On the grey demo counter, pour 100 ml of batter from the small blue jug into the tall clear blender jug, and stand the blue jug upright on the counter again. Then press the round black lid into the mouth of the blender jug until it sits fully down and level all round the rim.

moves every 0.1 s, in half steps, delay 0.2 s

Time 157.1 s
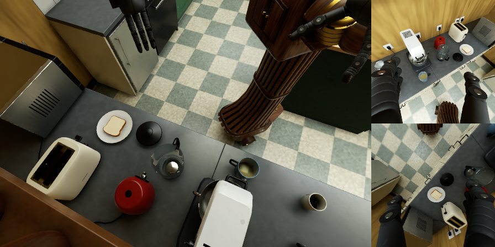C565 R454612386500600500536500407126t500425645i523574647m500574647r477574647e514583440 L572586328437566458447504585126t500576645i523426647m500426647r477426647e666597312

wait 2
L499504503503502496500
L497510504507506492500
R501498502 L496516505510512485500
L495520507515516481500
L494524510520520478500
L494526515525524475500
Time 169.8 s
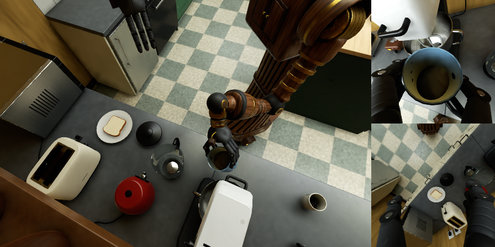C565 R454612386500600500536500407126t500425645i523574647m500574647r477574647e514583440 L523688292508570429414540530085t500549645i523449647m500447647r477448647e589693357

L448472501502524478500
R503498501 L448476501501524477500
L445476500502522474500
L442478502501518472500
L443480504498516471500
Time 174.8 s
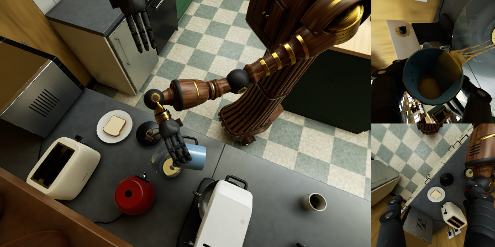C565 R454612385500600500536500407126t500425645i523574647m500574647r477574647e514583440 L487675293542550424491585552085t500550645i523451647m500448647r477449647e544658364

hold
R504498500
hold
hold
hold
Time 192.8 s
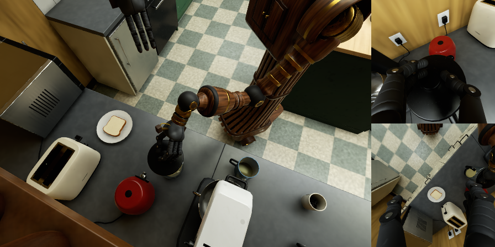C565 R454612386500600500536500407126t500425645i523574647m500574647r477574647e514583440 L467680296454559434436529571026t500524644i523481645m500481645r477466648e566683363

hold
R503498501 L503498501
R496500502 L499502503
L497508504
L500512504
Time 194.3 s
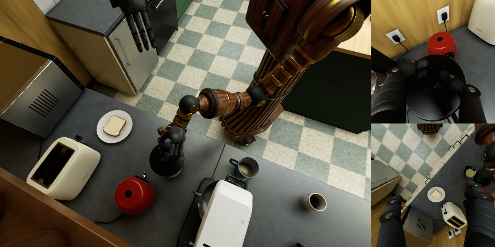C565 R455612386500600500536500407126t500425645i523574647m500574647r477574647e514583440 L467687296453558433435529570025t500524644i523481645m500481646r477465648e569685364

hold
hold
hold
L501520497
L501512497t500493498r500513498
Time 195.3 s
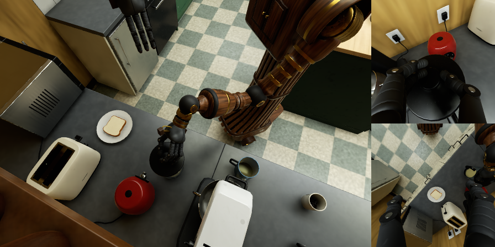C565 R454613385500600500536500407126t500425645i523574647m500574647r477574647e514583440 L468687296454559434436529571026t500524644i523480645m500480646r477463648e568685364

L503494501t500507500i500492500m500492500r500495499
Lt500519501i500482501m500482501r500485499
R502500499 L502498499t500525500i500475501m500476501r500481499
Lt500519500m500480501r500488499
R499500498 Lt500512500r500497499
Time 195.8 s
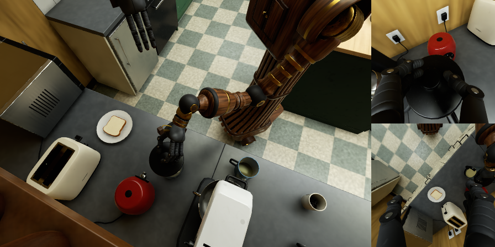C565 R455612386500600500535500407126t500425645i523574647m500574647r477574647e514583441 L468686296454559434436529571049t500535645i523468646m500468646r477454647e568685364

Lt500509500r500504500
Lt500508500r500506500
Lt500508500i500499500
Lt500511499i500496500m500496499r500499499
R498500501 L500500504t500519499i500489500m500490500r500491500
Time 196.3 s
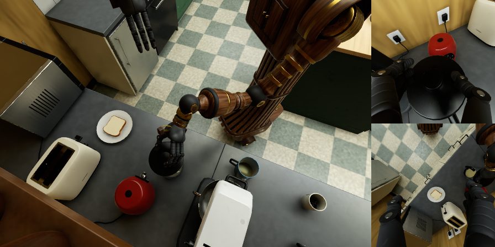C565 R455612386500600500536500407126t500425645i523574647m500574647r477574647e514583440 L468685296453558434435529571078t500548645i523453646m500452647r477450647e568684363

L503490505t500520498
L508476511t500517498
L513462520496500502500t500505499
L525458537489500506500t500495501
L534460550483500511500t500492501
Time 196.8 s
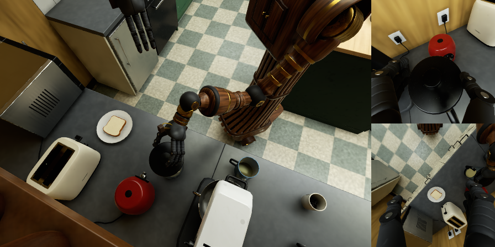C565 R454613385500600500536500407126t500425645i523574647m500574647r477574647e514583440 L469681298453558434435529571107t500568644i523442647m500443647r477443647e568685364

L534466550483500511500t500494501
L529476541487500509500
L519486526491500505500
L512494514495500503500
L506496506
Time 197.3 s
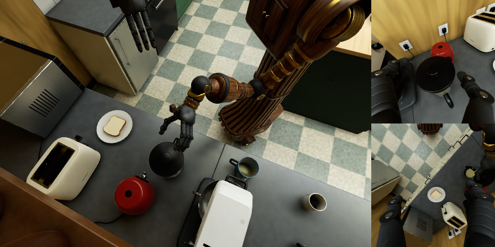C565 R455612386500600500536500407126t500425645i523574647m500574647r477574647e514583440 L477672309449545427433532567100t500561645i523442647m500443647r477443647e573691377

hold
hold
hold
hold
hold
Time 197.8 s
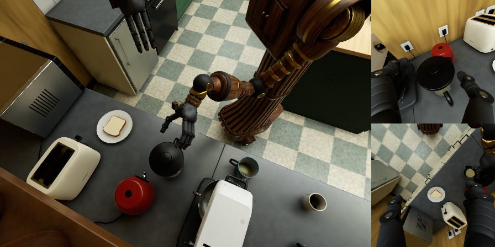C565 R454612386500600500536500407126t500425645i523574647m500574647r477574647e514583440 L478671310448544427433532567100t500560645i523442647m500443647r477443647e575692380

hold
hold
hold
hold
hold
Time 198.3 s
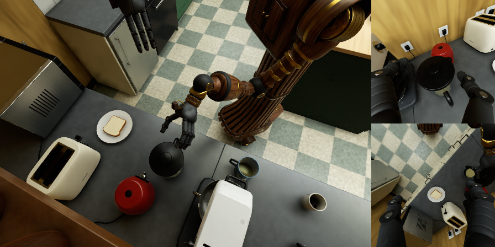C565 R454613386500600500536500407126t500425645i523574647m500574647r477574647e514583440 L478671310448544427433532567100t500560645i523442647m500443647r477443647e575692380

hold
hold
hold
hold
hold
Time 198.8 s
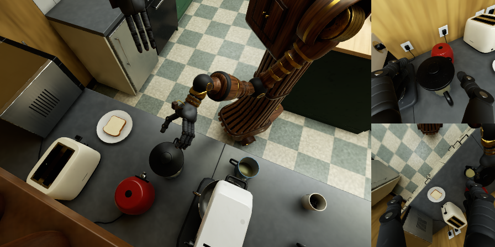C565 R454613386500600500536500407126t500425645i523574647m500574647r477574647e514583440 L478671310448544427433532567100t500560645i523442647m500443647r477443647e575692380

L503498501
R503498501
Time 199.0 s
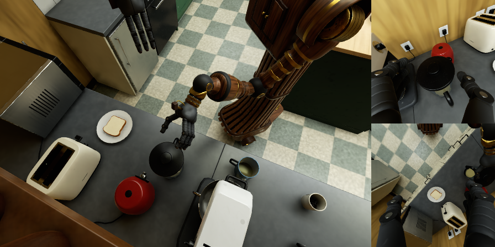C565 R454613385500600500536500407126t500425645i523574647m500574647r477574647e514583440 L478672310448544427433532567100t500560645i523442647m500443647r477443647e575692380

R498498501
R498500501
R498500501 L498500501
hold
hold
hold
hold
hold
hold
hold
hold
hold
hold
hold
hold
hold
hold
hold
hold
hold
hold
hold
hold
hold
L504498500
hold
R503498501 L503498501
R501500497 L501500497
hold
hold
hold
hold
R500498504
R499498503
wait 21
R503498501 L503498501
hold
hold
hold
hold
hold
hold
hold
hold
hold
R500500500
hold
hold
L500498500
hold
hold
hold
hold
hold
hold
hold
hold
hold
R502500499 L502500499
hold
R499500498
hold
hold
hold
hold
hold
hold
hold
hold
R501498502
hold
hold
hold
hold
hold
hold
hold
hold
R501500502
L503498501
R503498501
R500498500
L496500502
hold
hold
R503498501
hold
R502500499 L504498498
hold
hold
hold
hold
hold
hold
hold
L500500500
hold
hold
hold
hold
hold
R503498501 L503498501
hold
hold
hold
hold
R503498501
L503498501
R501498502 L501498502
done
